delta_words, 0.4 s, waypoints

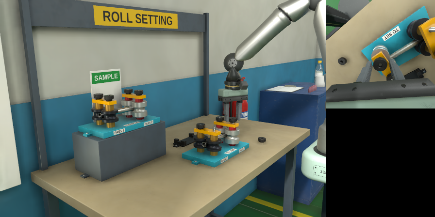R 274 285 1153, 0 100 0, -95 0 -31, 42. Base. Camera 1272, -1 20 98, 100 3 0

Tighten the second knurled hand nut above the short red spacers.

R right 0 tipaway 0 close 40 B500500500
